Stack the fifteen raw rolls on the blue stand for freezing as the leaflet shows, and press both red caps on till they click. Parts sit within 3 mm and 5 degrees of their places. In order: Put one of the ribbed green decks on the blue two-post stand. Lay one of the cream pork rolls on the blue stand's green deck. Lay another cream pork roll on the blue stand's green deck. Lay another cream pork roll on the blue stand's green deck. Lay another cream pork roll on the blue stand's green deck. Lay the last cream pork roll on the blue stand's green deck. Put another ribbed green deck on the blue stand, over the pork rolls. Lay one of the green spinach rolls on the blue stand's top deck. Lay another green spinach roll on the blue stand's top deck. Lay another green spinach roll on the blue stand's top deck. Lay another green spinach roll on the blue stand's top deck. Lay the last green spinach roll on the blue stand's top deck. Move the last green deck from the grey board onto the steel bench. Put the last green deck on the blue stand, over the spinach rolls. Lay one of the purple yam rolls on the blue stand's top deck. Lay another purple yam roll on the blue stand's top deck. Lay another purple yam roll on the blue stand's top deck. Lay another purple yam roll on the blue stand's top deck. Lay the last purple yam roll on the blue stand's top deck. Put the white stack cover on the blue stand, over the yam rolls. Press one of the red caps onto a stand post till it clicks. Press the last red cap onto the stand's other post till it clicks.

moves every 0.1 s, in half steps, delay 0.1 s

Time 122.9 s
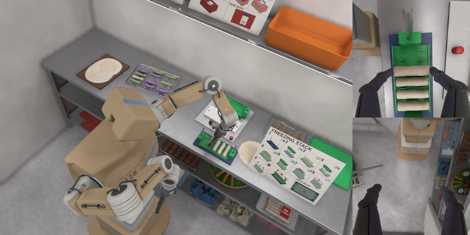C551 R515795369500600500552500586126t500426646i500574647e477709330 L587840482481597512553500585077t500548646i500454646e564732493

hold
L497512498
L497526498
L497528498
L497520498
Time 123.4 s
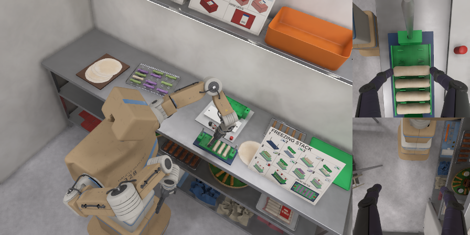C551 R515795369500600500552500586126t500426646i500574647e477709330 L587843482481597512553500585077t500548646i500454646e565734493

L496510500
hold
hold
L497498501t500499500i500502500
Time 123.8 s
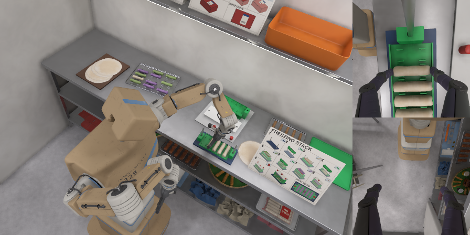C551 R515795369500600500552500586126t500426646i500574647e477709330 L587846481481597512553500585077t500548646i500454646e566736492

hold
Li500501500
L497496501t500501500i500499500
L497494501t500503500i500497500
Lt500505500i500495500
L497494498t500513500i500487500
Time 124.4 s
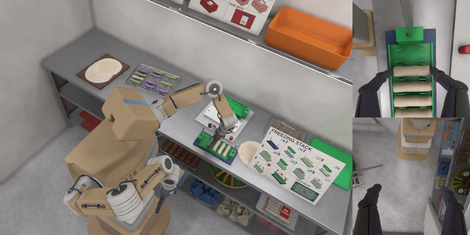C551 R515795369500600500552500586126t500426646i500574647e477709330 L587846482481597512553500585080t500550646i500453646e566736492

L497490498t500510500
L496470500t500506500
L496446500i500497500
L496414500495500490500
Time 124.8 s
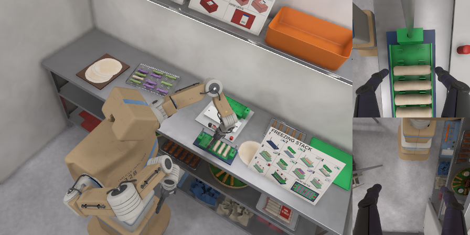C551 R515795369500600500552500586126t500426646i500574647e477709330 L587843482481597512553500585103t500561646i500441646e565735493

L496390500490500482500
L493388503486500480500
L495398501488500481500
L496422500492500486500
